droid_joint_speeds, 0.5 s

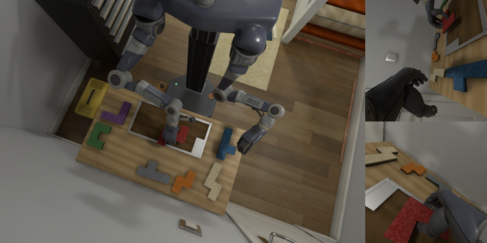R joints 17 59 -96 92 23 -74 84, 478 35 891, -1 9 -100, 100 5 0, 42, tips 16 17 124, 21 74 125, 4 74 125, -13 74 121, -28 70 109. L joints 10 16 58 109 47 -103 -107, 406 412 971, 55 24 -80, -64 74 -22, 67, tips 15 -6 125, 21 -88 126, 4 -88 125, -12 -89 122, -27 -91 109. Torso joints 639. Base. Camera 584 113 1956, -19 -6 -98, -34 94 1

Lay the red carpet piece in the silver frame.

[-0.70, -0.12, 0.11, -0.28, -0.15, -0.21, 0.39, 0.71, 0.000, 0.000, 0.000, 0.000, 0.000, 0.000, 0.000, 0.000, 0.000, 0.000, 0.000, 0.000, 0.000, 0.000, 0.000, 0.00, 0.00, 0.00, 0.00, 0.00, 0.00, 0.00, 0.30, 0.000, 0.000, 0.000, 0.000, 0.000, 0.000, 0.000, 0.000, 0.000, 0.000, 0.000, 0.000, 0.000, 0.000, 0.000, -0.001, 0.000, 0.000, 0.000]
